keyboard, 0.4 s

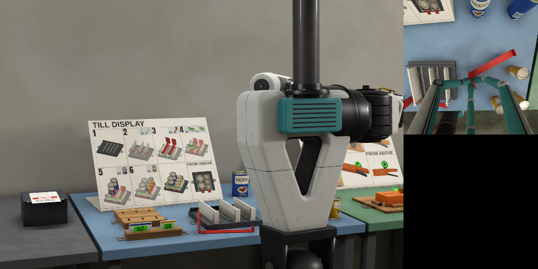R 195 373 1694, 1 100 1, 99 -1 -16, 0, tips 0 -4 199, 7 5 199, -4 2 199. Base. Camera 1298, 0 14 99, 100 -2 0

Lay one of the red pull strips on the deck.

> a32 r8 s5 i1 e42 z15
